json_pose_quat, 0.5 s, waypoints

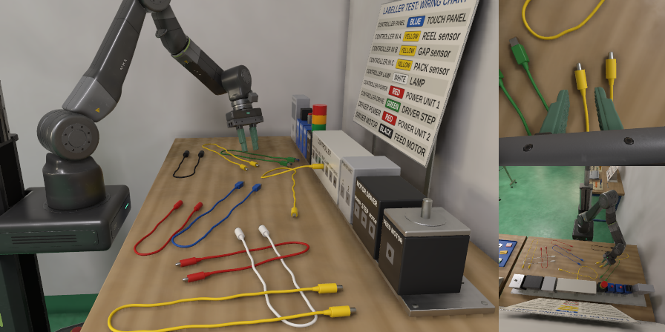R 537 225 908, 16 -30 -94, -88 -47 0, 30. Base. Camera 455 -1025 1242, 6 95 -30, 100 -7 -1
{"arm": {"position": [0.537, 0.225, 0.908], "rotation": [0.089, 0.845, -0.507, 0.148], "gripper": 0.030}, "base": [0.000, 0.000, 0.000]}

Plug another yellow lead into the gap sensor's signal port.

{"arm": {"position": [0.545, 0.211, 0.866], "rotation": [0.086, 0.862, -0.477, 0.150]}}
